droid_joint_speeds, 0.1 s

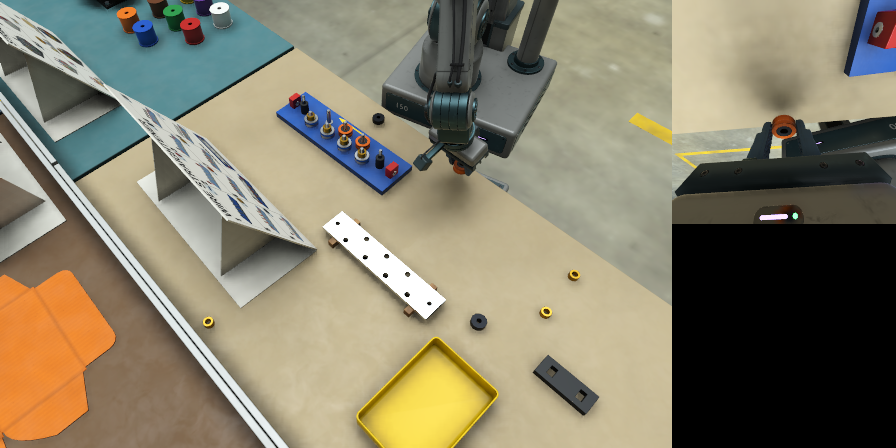R joints -4 19 19 131 9 48 32, 328 154 57, -33 10 -94, -27 -96 0, 33. Torso joints 505. Base. Camera 1035 323 883, -45 -32 -83, -53 85 -4

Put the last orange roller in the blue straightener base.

[0.45, -0.30, -0.23, 0.09, -0.13, 0.32, -0.59, 1.00, 0.000, 0.000, 0.000, 0.00]
